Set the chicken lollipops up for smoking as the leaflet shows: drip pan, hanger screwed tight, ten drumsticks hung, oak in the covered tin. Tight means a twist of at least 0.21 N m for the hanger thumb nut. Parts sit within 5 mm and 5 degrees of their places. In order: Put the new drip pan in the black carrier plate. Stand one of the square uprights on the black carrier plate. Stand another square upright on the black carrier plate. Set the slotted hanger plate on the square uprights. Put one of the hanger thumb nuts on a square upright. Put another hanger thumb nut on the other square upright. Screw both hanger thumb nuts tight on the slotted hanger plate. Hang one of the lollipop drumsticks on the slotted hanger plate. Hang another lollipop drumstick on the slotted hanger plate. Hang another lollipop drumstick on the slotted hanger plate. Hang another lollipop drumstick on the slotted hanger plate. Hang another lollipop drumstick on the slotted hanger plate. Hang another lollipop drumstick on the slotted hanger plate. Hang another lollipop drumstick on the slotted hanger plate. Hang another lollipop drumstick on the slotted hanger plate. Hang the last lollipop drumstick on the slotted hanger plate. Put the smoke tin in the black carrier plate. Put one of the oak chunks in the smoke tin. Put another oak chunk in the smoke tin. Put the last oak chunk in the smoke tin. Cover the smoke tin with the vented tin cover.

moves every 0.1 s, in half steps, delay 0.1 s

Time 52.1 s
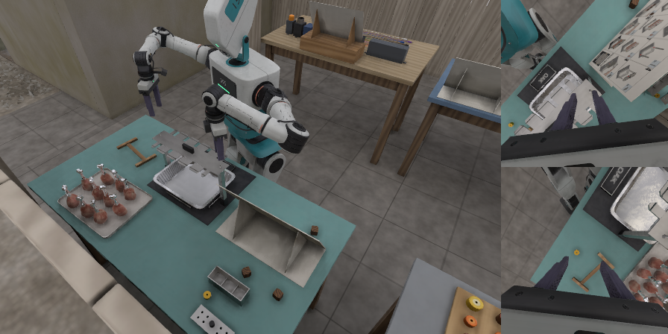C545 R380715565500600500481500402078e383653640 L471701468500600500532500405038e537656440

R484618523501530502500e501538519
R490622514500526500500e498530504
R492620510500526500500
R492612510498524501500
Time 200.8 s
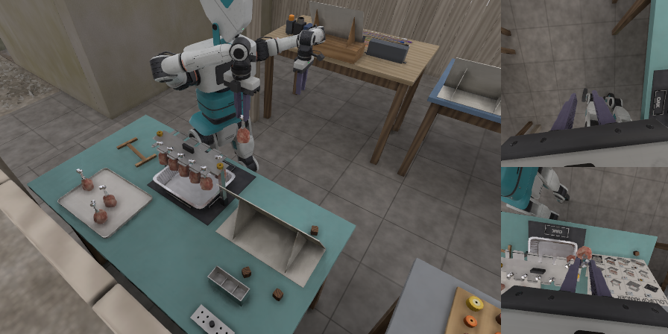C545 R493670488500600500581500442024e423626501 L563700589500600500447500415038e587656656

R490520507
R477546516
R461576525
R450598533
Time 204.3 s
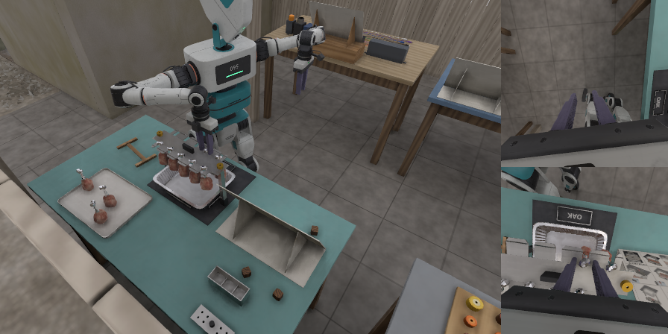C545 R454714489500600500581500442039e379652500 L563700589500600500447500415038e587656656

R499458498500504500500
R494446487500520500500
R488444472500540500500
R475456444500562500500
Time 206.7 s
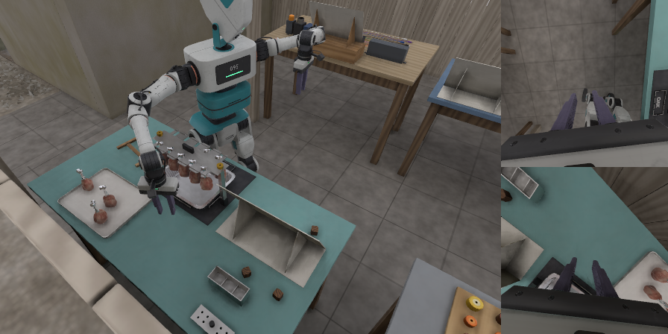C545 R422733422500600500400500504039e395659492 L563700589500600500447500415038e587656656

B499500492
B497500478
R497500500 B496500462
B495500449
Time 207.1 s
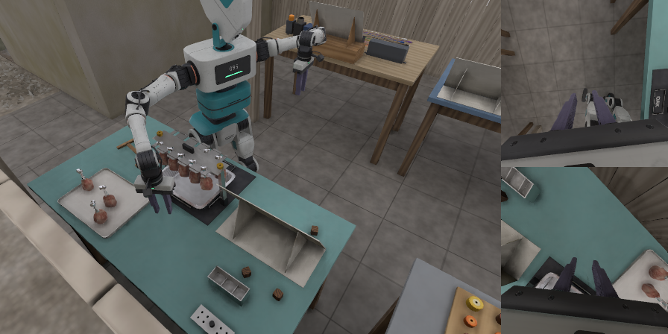C545 R416733424499600500400499506039e391659494 L562701586500600500445500417038e587656653

R496502501 L498500497 B493500439
B492501433
B493501431
B493501433
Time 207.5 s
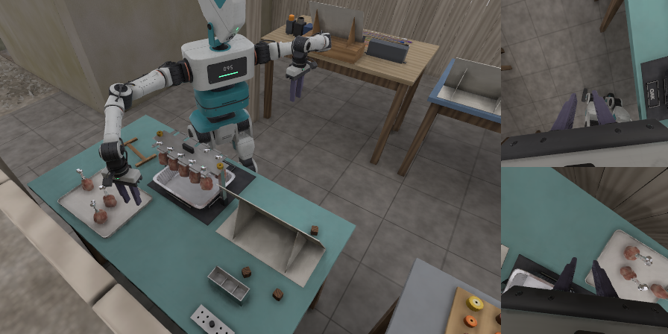C545 R380734437500600500403500524039e368659510 L553700570500600500431500428038e591656631

R502500499 B493500439
B494500449
B496500461
R504500499500500500500 L503500500 B498500476
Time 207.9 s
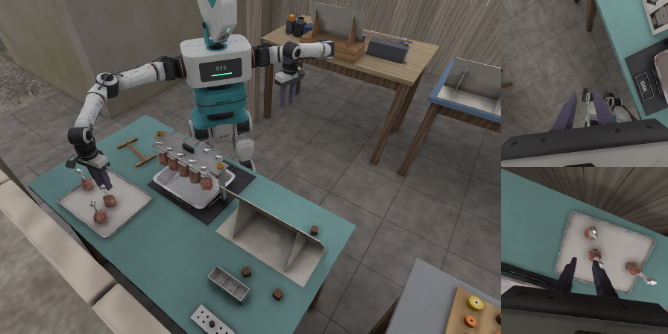C545 R344734458500600500410500543039e347659535 L541700554500600500418500443038e590656604

hold
R503500498 L503500500
hold
hold
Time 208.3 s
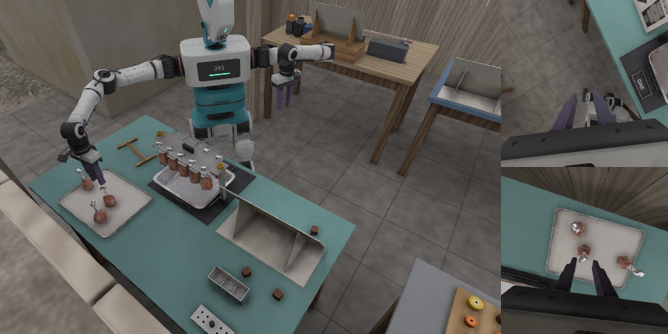C545 R341734461500600500411500546039e346659536 L540700552500600500416500445038e590656603

hold
R502500499
hold
hold
R502500499
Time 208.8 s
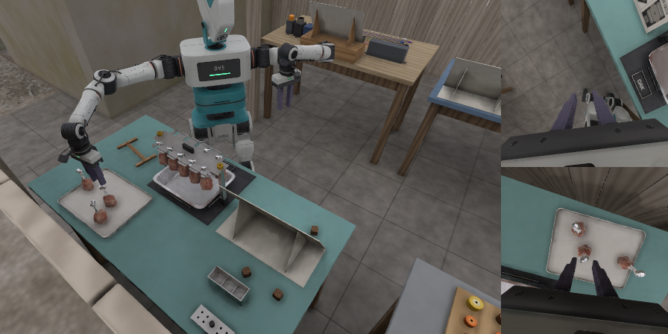C545 R341734461500600500411500546039e346659536 L539700552500600500416500445038e590656603

hold
R500500500
hold
hold
hold
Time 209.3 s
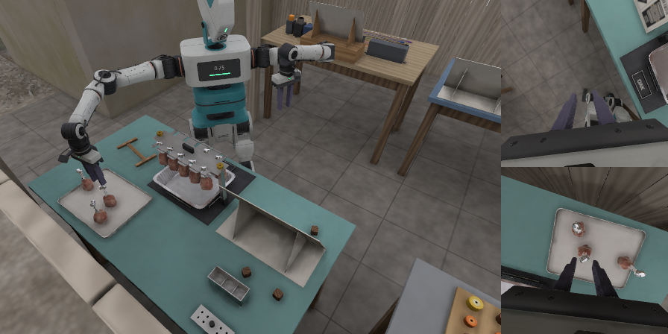C545 R341734461500600500411500546039e346659536 L539700552500600500416500445038e590656603

R500520500500498500500
R501542502
R500548503
R500540500
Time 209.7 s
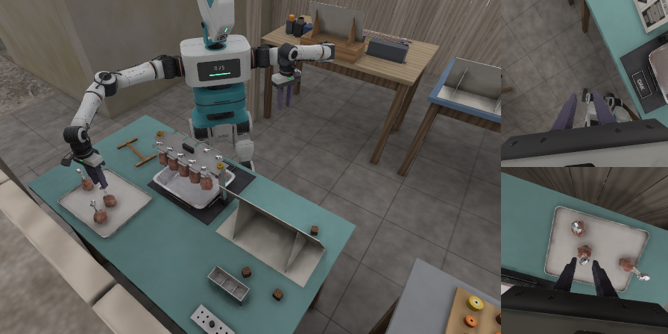C545 R341741461500600500411500545039e346661535 L539700552500600500416500445038e590656603

R500522500
hold
R500500500
hold
R500500500500500500481
hold
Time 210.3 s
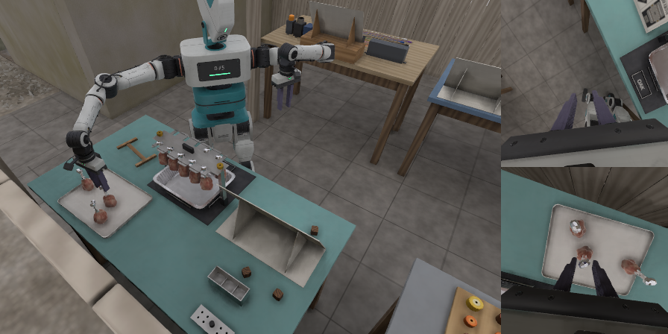C545 R341744461500600500411500545039e346663535 L539700552500600500416500445038e590656603

hold
hold
hold
hold
R500496500
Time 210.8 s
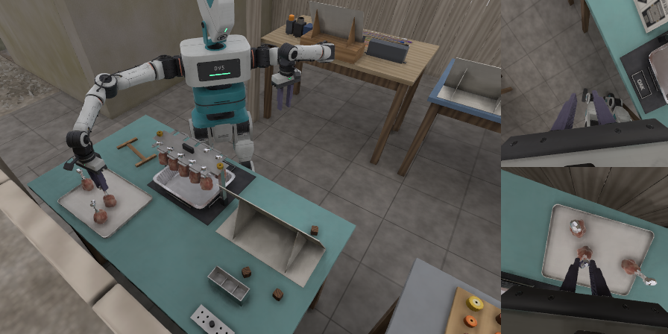C545 R341744461500600500411500545024e346663535 L539700552500600500416500445038e590656603

R500478500
R503452498500498500500
R513418498503492500500
R525394504505490504500
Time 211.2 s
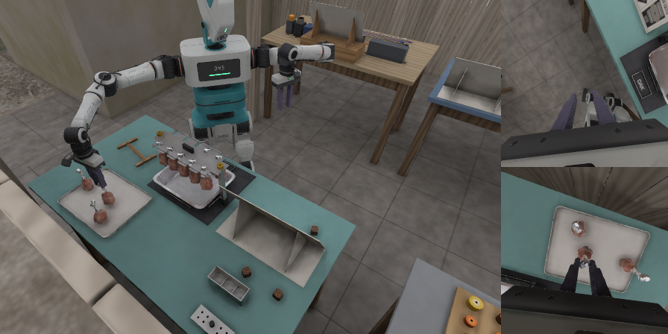C545 R341736461500600500410500544024e346661536 L539700552500600500416500445038e590656603

R538394530506490505500
R549410556505494504500
R555438581504498502500e456474555
R562462598504502502500
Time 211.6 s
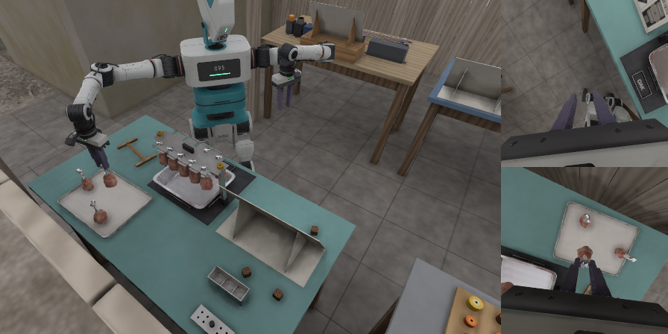C545 R351715469496600503408495538024e343652540 L539700552500600500416500445038e590656603

R564482609506504501500
R565492613506506501500
R564498616506506501500
R564498616503506500500
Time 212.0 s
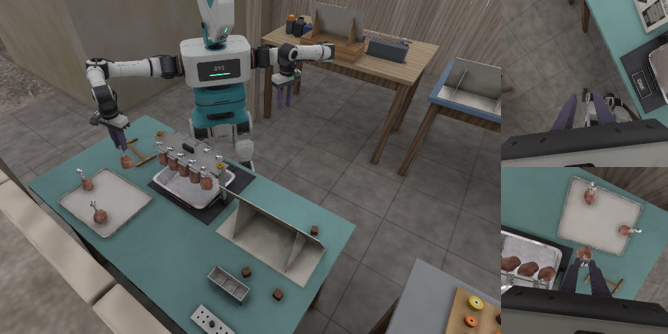C545 R366711496493600504409492541024e331655556 L539700552500600500416500445038e590656603

R564496616503506500500
R564496616506506501500
R568498614506506501500
R572498613503508500500
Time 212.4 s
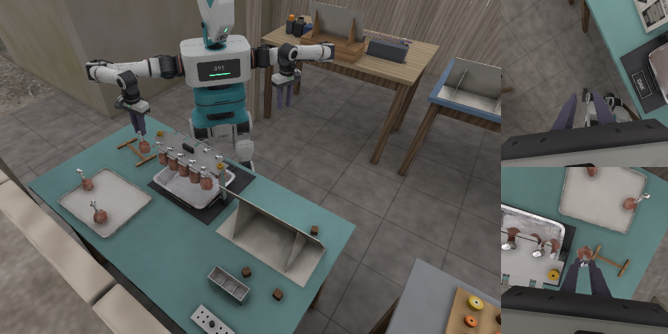C545 R380710521492600505411490545024e328659562 L539700552500600500416500445038e590656603

R582498603503508500500e509470489
R597498586503506498500e527442466
R613500553502506496500e556416441
R626504519501506494500e581406424
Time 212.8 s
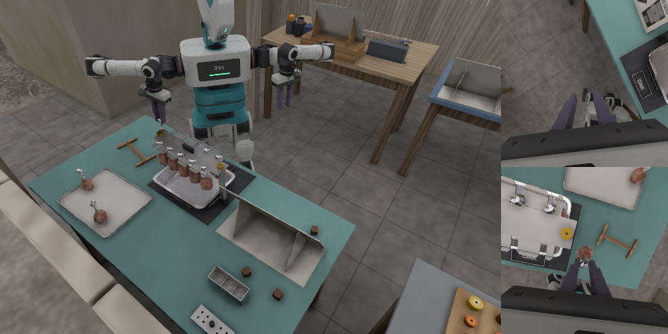C545 R400709538491600505413490549024e334648554 L539700552500600500416500445038e590656603

R628504484500506493500
R627504458497506492500
R621506439497506492500
R617506430496504491500
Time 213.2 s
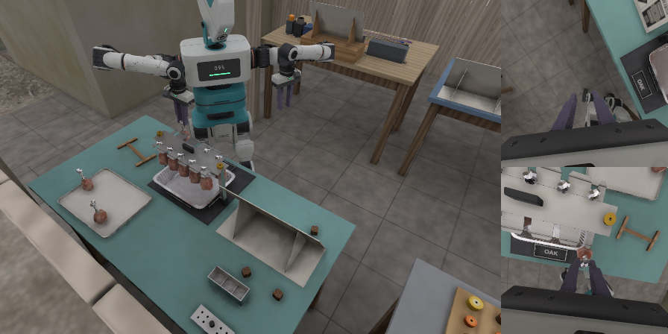C545 R427710531494600503415493553024e357633537 L539700552500600500416500445038e590656603

R607504422496506491500e593484454
R595504419494508492500
R569502427495508493500
R539500444497506495500
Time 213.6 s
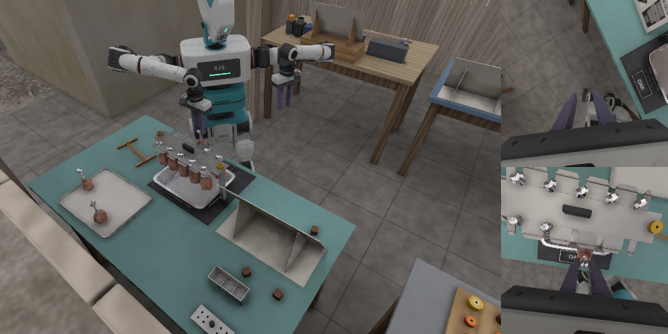C545 R445711516498600501417498556024e372631530 L540700552500600500416500445038e590656603

R516500467
hold
R503500498
R502500499
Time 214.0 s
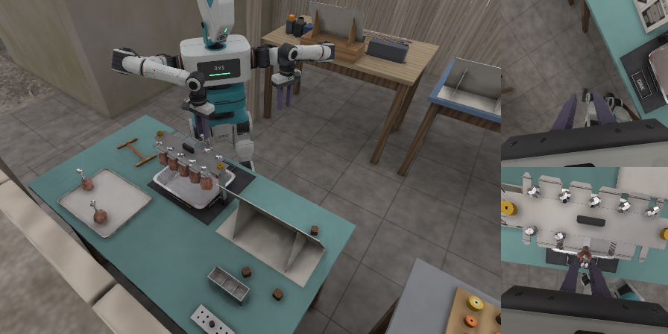C545 R448711510500600500418500558024e376632528 L539700552500600500416500445038e590656603

hold
hold
R489498481
R475498461
R467500450
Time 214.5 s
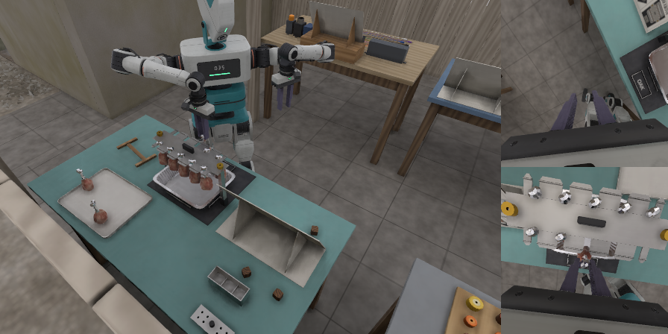C545 R448711508500600500418500558024e376632528 L539700552500600500416500445038e590656603

R466502451
R474510467
R489518484
R497514495
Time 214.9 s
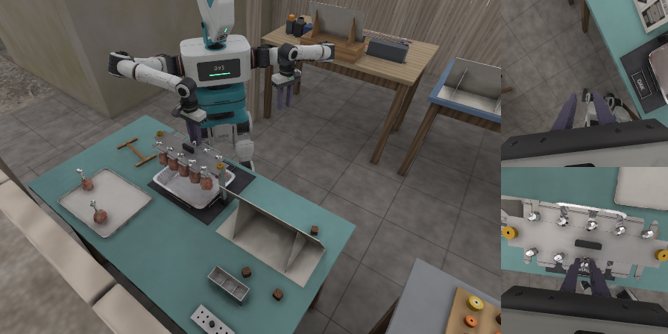C545 R441712499500600500418500558024e372636527 L539700552500600500416500445038e590656603

hold
hold
R500498500
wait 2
R502498499
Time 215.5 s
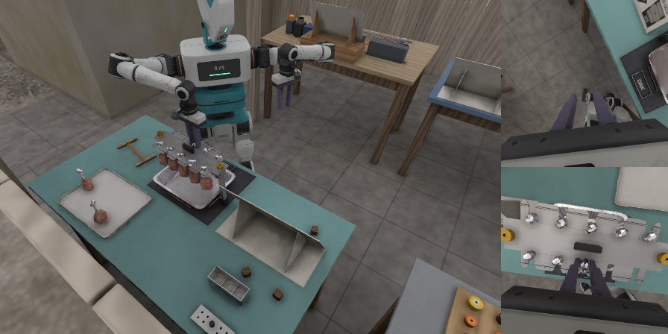C545 R440714498500600500418500558024e372636527 L539700552500600500416500445038e590656603

hold
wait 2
R500500500500502500515
hold
R500500500500500500500
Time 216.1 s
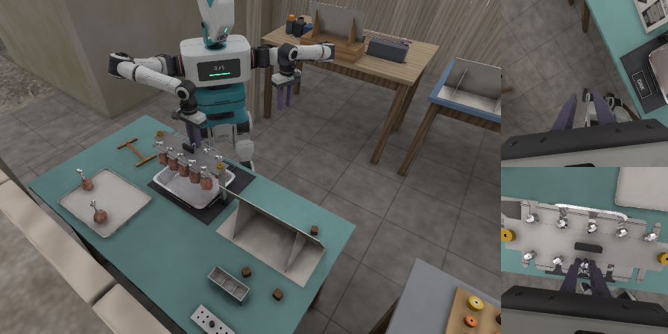C545 R441713498500600500419500558024e372636527 L539700552500600500416500445038e590656603

hold
hold
hold
R500488500
R500468500
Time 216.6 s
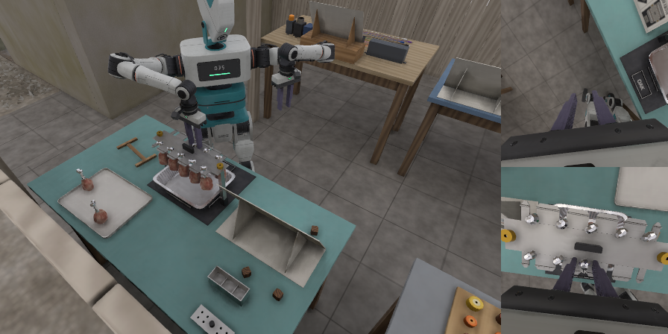C545 R441713498500600500419500558039e372636527 L539700552500600500416500445038e590656603

R493454497
R483448493
R457452481
R427462468e456498524
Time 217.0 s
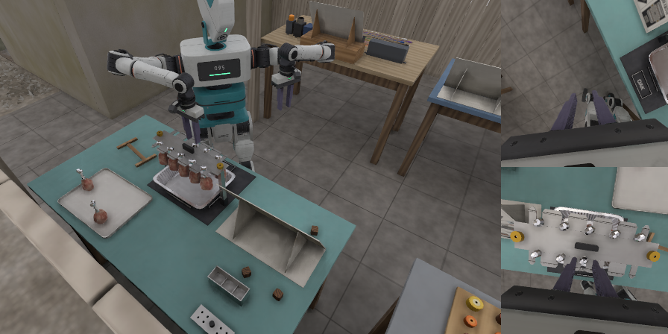C545 R439704497500600500419500558039e371634529 L539700552500600500416500445038e590656603

R401476457e444508527
R389488453e441518524
R386496453e446522524
R385500451
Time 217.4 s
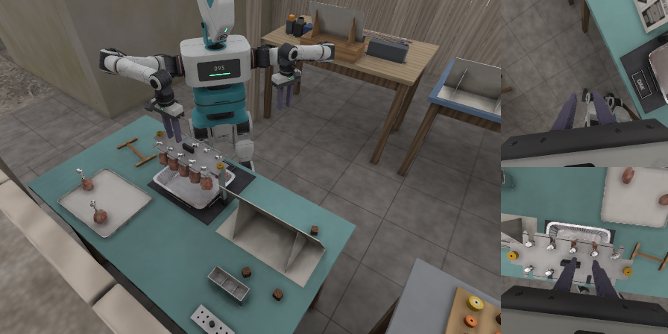C545 R416698487501600500419501558039e356637536 L539700552500600500416500445038e590656603

R388500452
R387502450
R387502450
R388500452
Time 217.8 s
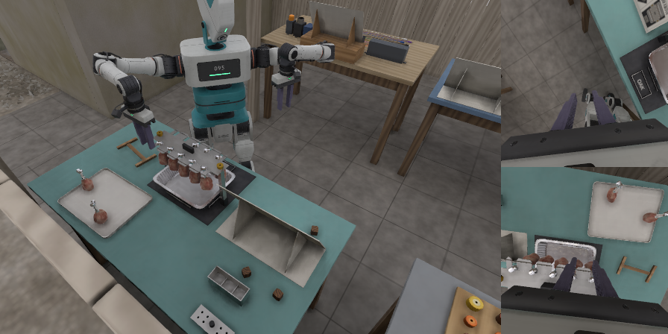C545 R394698478501600500419501558039e350641538 L539700552500600500416500445038e590656603

R388500452e494508502
R387504450e503506493
R389514451e510512483
R393534453e516520477
